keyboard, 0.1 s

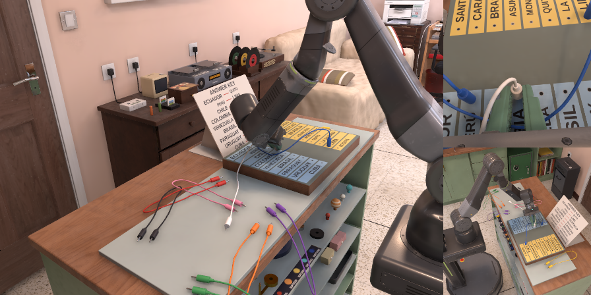R 147 490 1047, 43 71 56, 79 1 -61, 12. Base. Camera 562, -2 43 90, 100 4 0

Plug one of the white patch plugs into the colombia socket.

> d1 f1 w1 x11
